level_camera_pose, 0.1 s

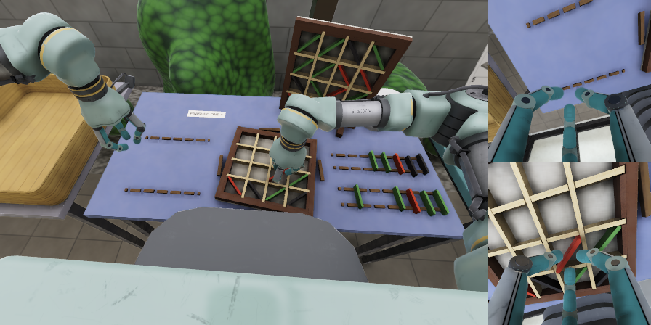R 111 543 314, -2 100 3, 53 3 -85, 23, tips 0 -19 146, 17 10 146, -17 10 146. L -299 423 340, 0 100 0, 99 0 14, 21, tips 0 18 147, 17 -9 147, -16 -9 147. Base. Camera 599, 0 84 54, 100 0 0
R528636329498600503553503415023t500500500i500500500m500500500 L425606335500600500599500514021t500500500i500500500m500500500 B500500500

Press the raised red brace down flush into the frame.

R526635331499600502553502415024t500499500m499500500
